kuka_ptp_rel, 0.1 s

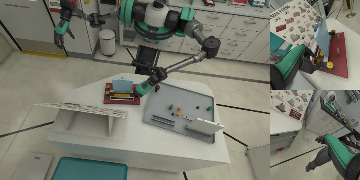R joints 4 59 41 110 60 -99 7, 399 -521 222, -1 0 -100, 98 -20 -1, 96, tips 15 -12 123, 21 106 124, 4 106 125, -13 107 122, -28 104 102. L joints 102 36 -111 92 96 -32 18, 544 21 75, -10 -18 -98, -77 63 -4, 10, tips 16 -29 125, 16 -63 126, 6 -45 63, -10 -43 56, -22 -42 51. Torso joints 288. Base. Camera 1055 84 868, -55 -9 -83, -27 96 8

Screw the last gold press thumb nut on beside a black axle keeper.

L: PTP_REL {A1 -0.21, A2 -0.02, A3 -0.01, A4 -0.14, A5 -0.04, A6 0.13, A7 -0.13}
L: GRIP(0.0)
